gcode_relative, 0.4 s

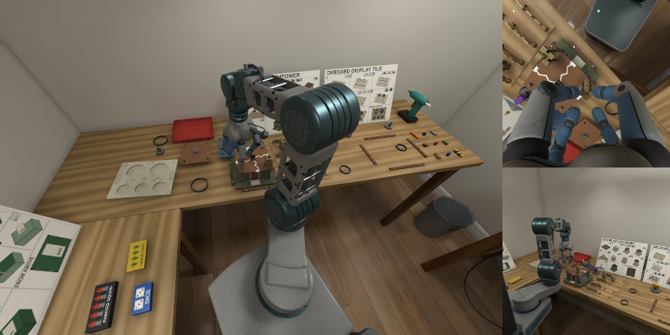R 478 -72 188, 0 0 -100, 30 95 0, 38, tips 0 -29 157, 29 0 158, 0 28 157, -29 0 157. Base. Camera 9 127 706, 57 -30 -76, -46 -89 0

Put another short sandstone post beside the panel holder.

G91 G1 X-0.4 Y-0.2 Z-8.2 A0.2 B0.4 C-1.0 S38.1
